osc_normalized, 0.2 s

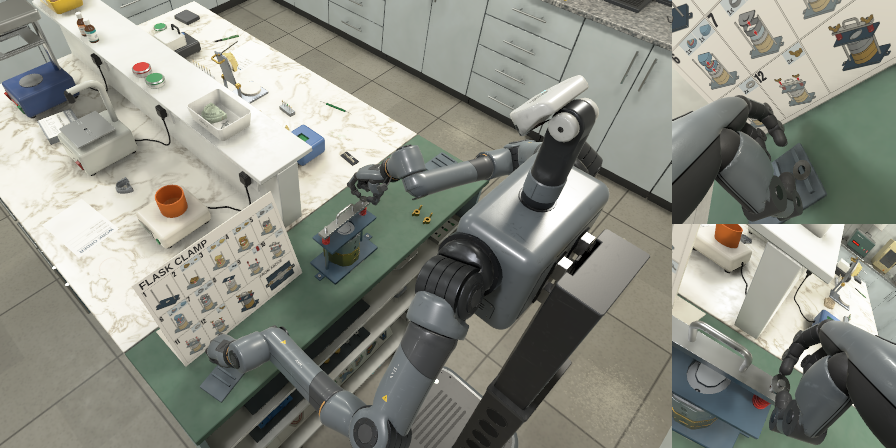R 501 -30 1105, -1 11 -99, 100 3 0, 8, tips 17 29 108, 25 63 109, 6 44 68, -13 41 61. L 446 512 944, 0 0 -100, -98 -21 0, 17, tips 17 -23 107, 26 -70 109, 6 -44 75, -13 -40 67. Base. Camera -144 700 2180, 46 -44 -78, -69 -72 0

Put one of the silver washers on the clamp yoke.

[0.000, 0.000, 0.000, 0.000, 0.000, 0.000, 0.90, 0.000, 0.000, 0.000, 0.000, 0.000, 0.000, 0.000, 0.000, 0.000, 0.000, 0.000, 0.000, 0.000, 0.000, 0.000, 0.000, 0.000, 0.000, 0.64, 0.000, 0.000, 0.000, 0.000, 0.000, 0.000, 0.000, 0.000, 0.000, 0.000, 0.000, 0.000, 0.000, 0.000, 0.000]
